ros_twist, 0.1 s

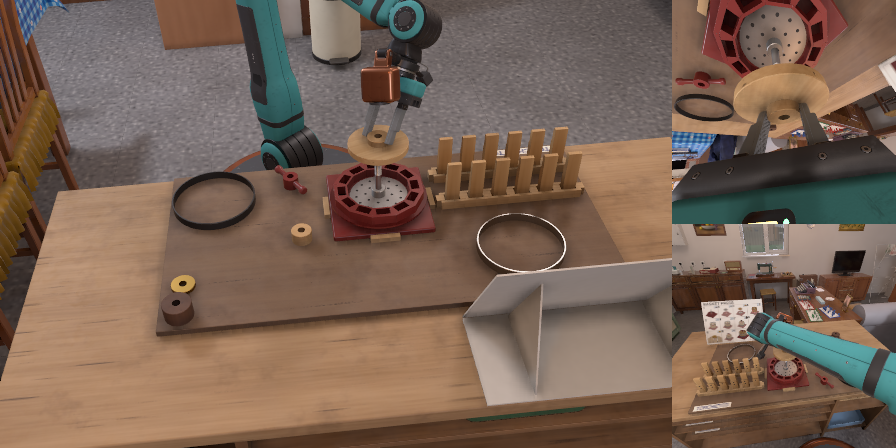R 492 225 195, 48 -34 -81, 57 82 -1, 42. Camera 1721 183 1049, -75 -3 -66, 0 100 -4

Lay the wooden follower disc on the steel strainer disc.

twist: {linear: {x: -0.002, y: 0.001, z: -0.183}, angular: {x: 0.00, y: 0.00, z: 0.00}}
gripper: {position: 0.033}
